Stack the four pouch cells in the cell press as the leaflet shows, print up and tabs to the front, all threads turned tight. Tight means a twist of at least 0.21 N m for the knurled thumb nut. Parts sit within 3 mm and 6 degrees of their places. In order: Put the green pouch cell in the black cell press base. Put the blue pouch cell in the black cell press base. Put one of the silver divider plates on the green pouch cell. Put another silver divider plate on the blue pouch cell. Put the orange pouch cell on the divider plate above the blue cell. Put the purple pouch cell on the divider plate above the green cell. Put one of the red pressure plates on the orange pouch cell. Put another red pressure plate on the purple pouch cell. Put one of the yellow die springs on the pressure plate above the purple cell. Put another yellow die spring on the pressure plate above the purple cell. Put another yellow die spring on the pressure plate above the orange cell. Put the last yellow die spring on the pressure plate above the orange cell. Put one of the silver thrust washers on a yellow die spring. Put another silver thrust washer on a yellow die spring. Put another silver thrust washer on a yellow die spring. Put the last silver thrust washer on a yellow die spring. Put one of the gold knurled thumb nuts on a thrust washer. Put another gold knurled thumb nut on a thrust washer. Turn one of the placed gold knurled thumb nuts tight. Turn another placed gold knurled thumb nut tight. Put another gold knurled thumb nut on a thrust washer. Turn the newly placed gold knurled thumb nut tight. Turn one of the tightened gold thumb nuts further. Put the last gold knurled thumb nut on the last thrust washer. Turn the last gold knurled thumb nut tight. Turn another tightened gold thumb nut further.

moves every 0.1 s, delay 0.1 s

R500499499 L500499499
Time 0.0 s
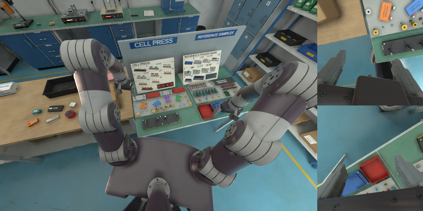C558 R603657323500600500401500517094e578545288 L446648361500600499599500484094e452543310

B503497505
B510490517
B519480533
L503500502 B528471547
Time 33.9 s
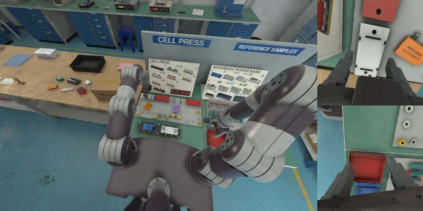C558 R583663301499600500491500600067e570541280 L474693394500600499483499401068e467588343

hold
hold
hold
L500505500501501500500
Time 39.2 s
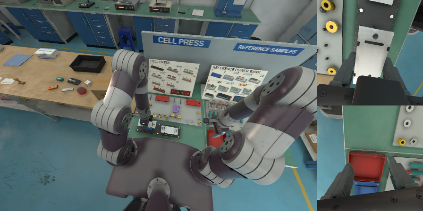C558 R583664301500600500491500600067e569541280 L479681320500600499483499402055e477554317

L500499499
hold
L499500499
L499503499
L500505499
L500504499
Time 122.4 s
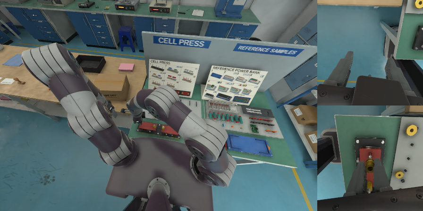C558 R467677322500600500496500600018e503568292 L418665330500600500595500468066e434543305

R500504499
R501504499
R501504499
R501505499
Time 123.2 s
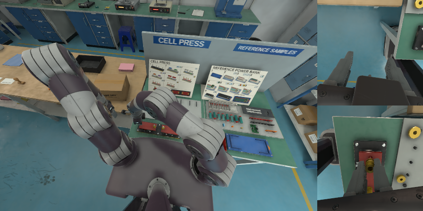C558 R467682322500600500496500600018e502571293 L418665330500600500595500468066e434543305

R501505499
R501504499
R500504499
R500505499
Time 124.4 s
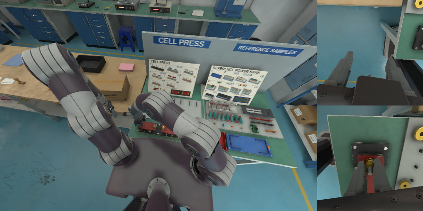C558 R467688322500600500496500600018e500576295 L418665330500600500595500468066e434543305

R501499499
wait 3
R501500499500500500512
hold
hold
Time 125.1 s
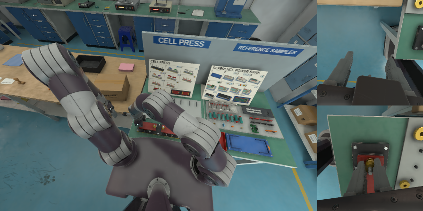C558 R467688322500600500496500600020e500576295 L418665330500600500595500468066e434543305

hold
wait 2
R500493499
R500487499
R501481499
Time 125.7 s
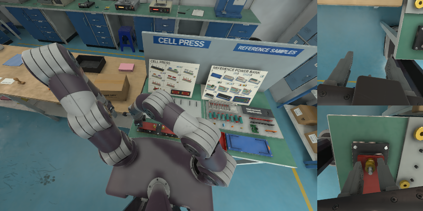C558 R467687322500600500496500600030e500575294 L418665330500600500595500468066e434543305

R504476498
R518474496
R535476493 L502500501500500500469
R549481491 L510505510500502500500
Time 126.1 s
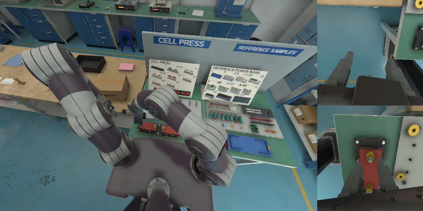C558 R470678321500600500496500600030e505567292 L418665330500600500595500468066e434543305

R558487489 L520512520500506500500
R562490489499499499500 L529520532500510500500
R562490489 L534524540501514500500
R563490489500499499500 L538526544501517500500
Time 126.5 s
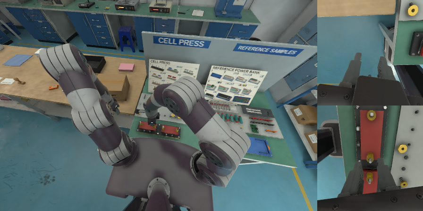C558 R492671318499600500496500600030e518556290 L425670339500600499592500460035e437548314

R563490488500499498500 L539527545501518500500
R562490487500499498500 L539527544501519500500
R562490487 L539526544502519499500
R562490488500499498500 L538525542502517499500
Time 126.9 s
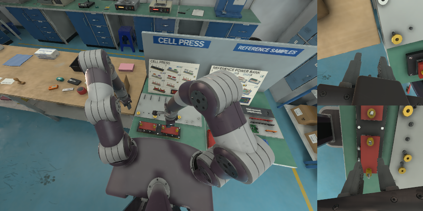C558 R519667313499600500494500600030e534547285 L441682358499600499578500437035e447561329

R562490488500498498500 L534523538501513499500
R563490488 L526518529501509499500
R562490488e529490491 L518513520502506500500e507512506
R562491487499499498500 L510506510
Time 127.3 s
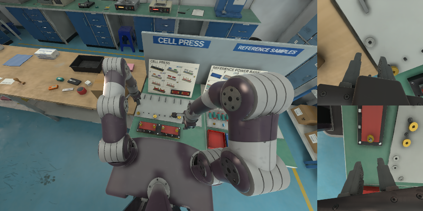C558 R545663308499600501492499600030e549542278 L455693373500600499564499423035e456575338

R562493487
R558500488 L500499500
R553507489500499497500
R540510491
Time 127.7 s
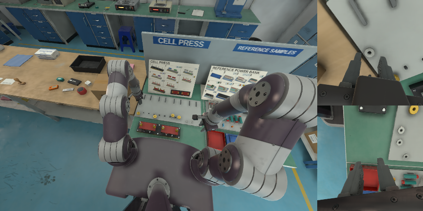C558 R571661304498600501491499600030e561541276 L457695376500600500562500422035e457577340

R527510494
R514506497
R505501498
hold
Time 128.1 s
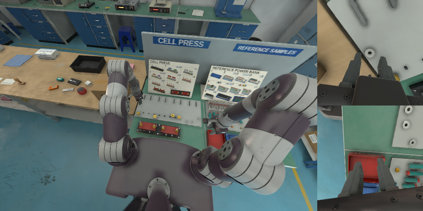C558 R583665301500600501491499600030e568544277 L457695376500600500562500422035e457577340

hold
R500500499500500500500
hold
L500503500
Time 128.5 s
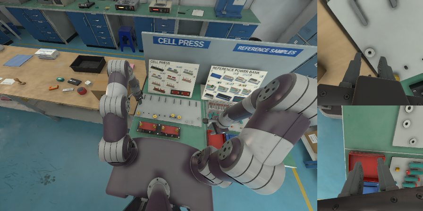C558 R583665301500600500490500600030e568544278 L457695376500600500562500422035e457577340

L501509500
L501514500
L500515500
L500513499
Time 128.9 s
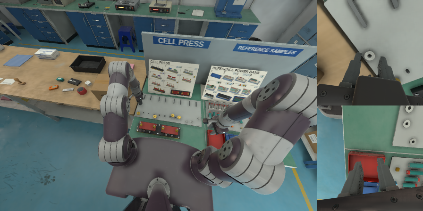C558 R583665301500600500490500600030e568544278 L457699377500600500562500422035e457581341

L500508499500500499500
L500503500
L500500499500500500500
hold
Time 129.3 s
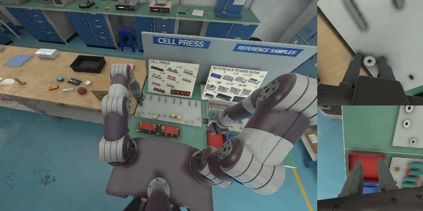C558 R583665301500600500490500600030e568544278 L457703377501600500562500422035e457584342

L500499499
L499499500500500500484
hold
L500500499
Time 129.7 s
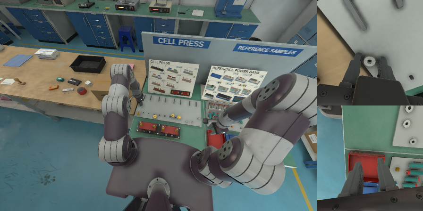C558 R583665301500600500490500600030e568544278 L457703377500600500562500421029e457584342

hold
hold
L500499499500500500496
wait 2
L500494499
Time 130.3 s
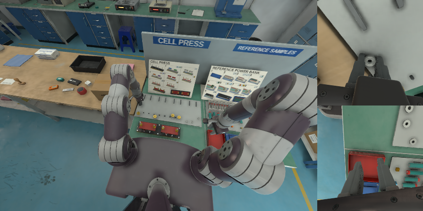C558 R583665301500600500490500600030e568544278 L457703377500600500562500421023e457584342

L500488499
L500482498
L500477497
L503469487
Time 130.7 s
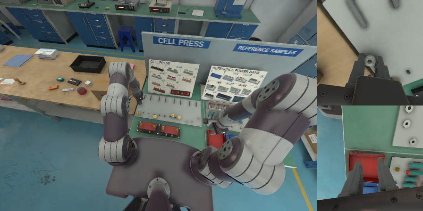C558 R583665301500600500490500600030e568544278 L457698377500600500562500421023e457581341

L506463474
L510468456
L513478442
L514484435
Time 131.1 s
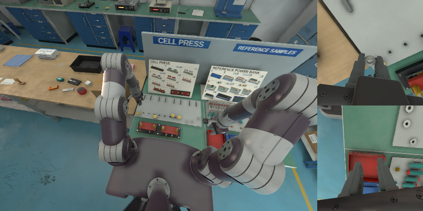C558 R583665301500600500490500600030e568544278 L460684363500600501562501421023e459565333

L514488434
L513493437
L512497441
L510501453
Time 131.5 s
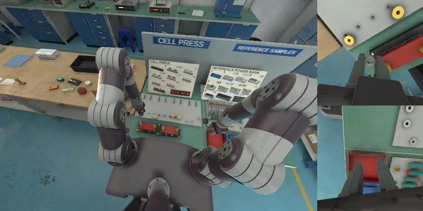C558 R583665301500600500490500600030e568544278 L466680336500600501562501421023e464554322

L507503467
L504502483
hold
hold
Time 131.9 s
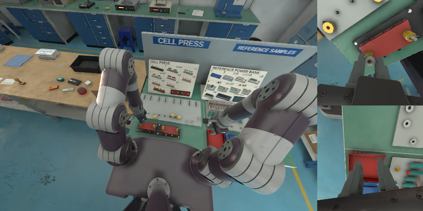C558 R583665301500600500490500600030e568544278 L469680324500600500562500421023e467553319

L499499499
hold
hold
hold
hold
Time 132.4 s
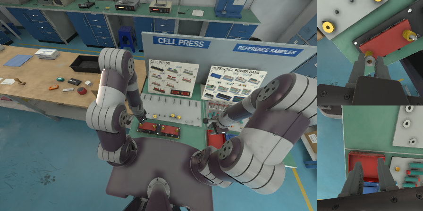C558 R583665301500600500490500600030e568544278 L469680324500600500562500421023e467553319

L499500499
hold
L499500500501500500500
hold
L499499499
hold
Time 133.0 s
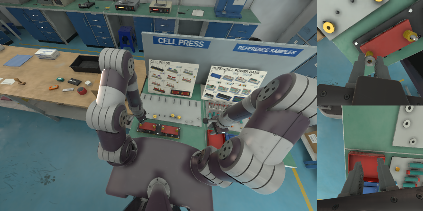C558 R583665301500600500490500600030e568544278 L468681324500600500562500421023e467553319

L499499498
L497500497
L495501496499500500500
L495502496
